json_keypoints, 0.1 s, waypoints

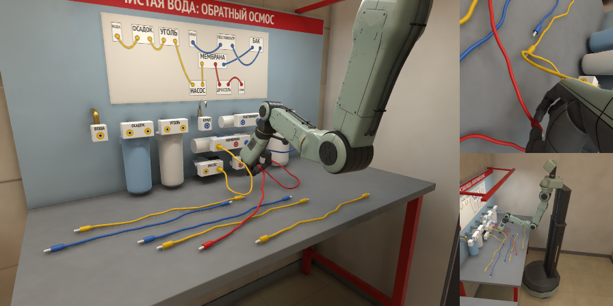R 547 -253 67, 11 -64 -76, 58 66 -47, 2, tips 22 40 128, 26 68 130, 8 54 76, -13 51 67. Base. Camera -41 609 396, 64 -73 -24, -76 -65 -1
{"arm": {"points": [533.5, -176.4, 157.9, 540.2, -260.4, 71.9, 553.0, -246.0, 61.5], "thumb": [21.9, 39.9, 128.5], "index": [26.0, 68.1, 130.4], "middle": [8.1, 53.8, 76.1], "ring": [-13.4, 51.2, 67.4]}, "base": [0.0, 0.0, 0.000]}

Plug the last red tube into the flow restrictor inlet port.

{"arm": {"points": [538.5, -175.6, 154.3, 552.7, -262.8, 72.4, 562.5, -248.5, 61.5], "thumb": [23.9, 52.9, 122.0], "index": [27.4, 55.5, 123.3], "middle": [8.1, 53.3, 76.7], "ring": [-13.3, 50.1, 68.6]}, "base": [0.1, 0.0, 0.001]}
